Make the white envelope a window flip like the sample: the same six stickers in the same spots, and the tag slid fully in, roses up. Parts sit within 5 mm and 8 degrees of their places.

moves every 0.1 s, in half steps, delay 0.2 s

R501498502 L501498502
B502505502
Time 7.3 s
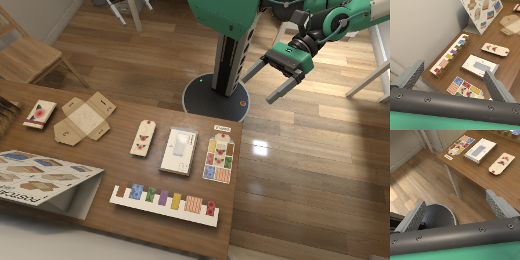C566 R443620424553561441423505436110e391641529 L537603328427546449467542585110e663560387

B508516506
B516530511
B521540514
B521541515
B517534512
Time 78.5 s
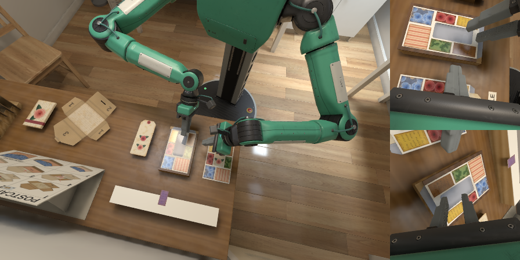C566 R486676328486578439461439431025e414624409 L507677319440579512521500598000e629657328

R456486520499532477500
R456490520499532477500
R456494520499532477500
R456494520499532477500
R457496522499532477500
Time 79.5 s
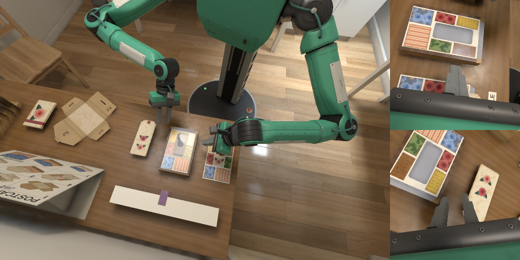C566 R462673338486583447410467471025e401631430 L507677319440579512521500598000e629657328

R456500520499532477500
R456500520499532477500
R459504522500532479500
R460506519500530479500
R466514517500530479500
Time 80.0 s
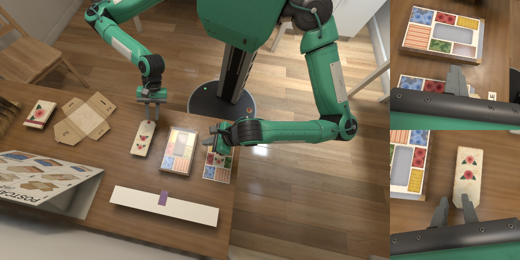C566 R451674344488586450401486500025e398634442 L507677319440579512521500598000e629657328

R471520514498528480500
R484516509498518488500
hold
hold
hold
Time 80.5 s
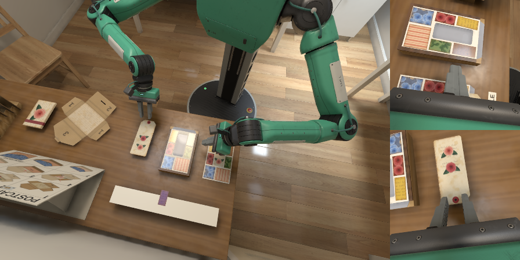C566 R445678346491587451402500519025e397637449 L506677319440579512521500598000e629657328

hold
hold
R503498501
hold
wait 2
R501506497500500500540
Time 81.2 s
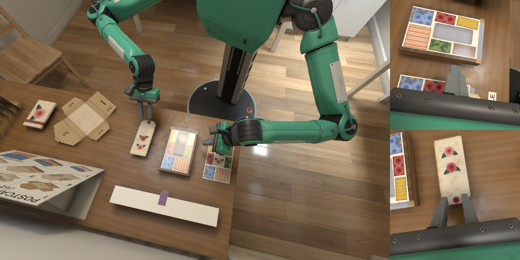C566 R445678346490587451402500519025e397637449 L507677319440579512521500598000e629657328

R500514494500500500540e504502492
R499520492500502500540e504504492
R500518494500502500540
R501520496499500498523
R500520494
R499522496500500500500
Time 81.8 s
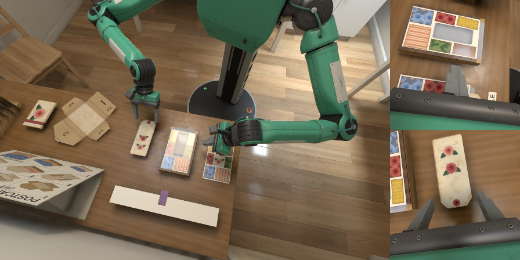C566 R445682344490587451402500519091e398638447 L507677319440579512521500598000e629656328

R501520497
R501520497
R501518497
R500510500
R501502502
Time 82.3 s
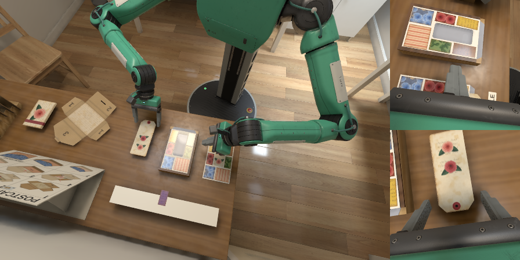C566 R445688343491587451402500519091e399641447 L507677319440579512521500598000e629656328

hold
hold
R501498502500500500475
hold
hold
hold
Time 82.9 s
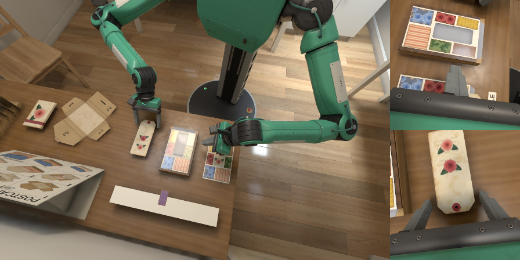C566 R445689343491587451402500519069e399641447 L507677319440579512521500598000e629656328

R503488503
R506472506500500500496
R521462519
R545464536
R565474552
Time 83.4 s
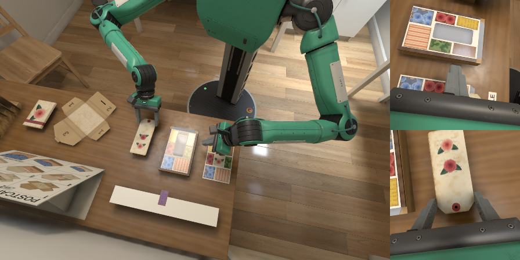C566 R447684344491587451402500519069e398640447 L506677319440579512521500598000e629656328

R575486562502500499500e505506490
R580496565504500499500e509510482 L496496506
R583498561e515518476 L483492512
R586502556504500499500e522526465 L468486519
R587506549e531530454 L457482524
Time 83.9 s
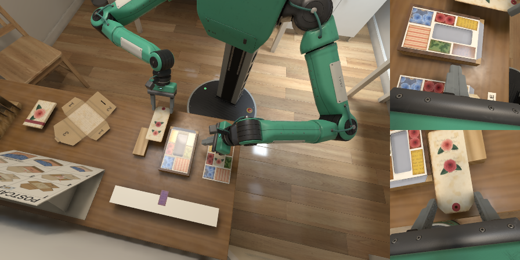C566 R466681359491587452402500519069e400642444 L505677320440579512521501598000e628657328

R588508543504500499500 L459482524
R586508537 L466484519
R575508530502500499500 L479490513502500499500
R560506523
R536504514502500499500
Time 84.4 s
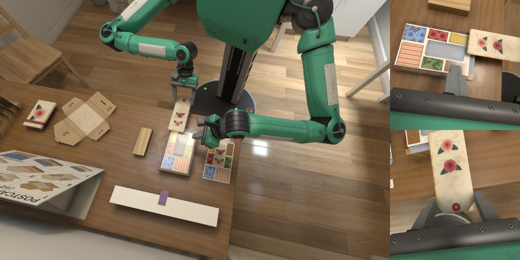C566 R488683369491588454402500519069e410651431 L496673324440579513521500598000e618658326

R515502508 L499498503
hold
hold
R500498500 L501498502
R500502500
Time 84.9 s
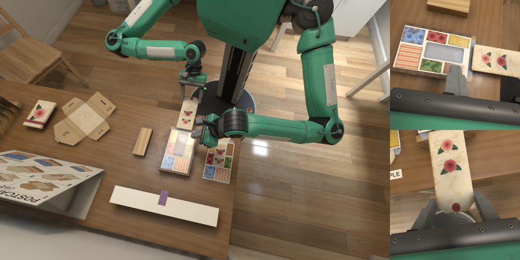C566 R493684371492589455402501519069e413654428 L496673325440579513521500598000e617658325

R500508500
R500510500
R500508500
R499504496502500499500
R497502490
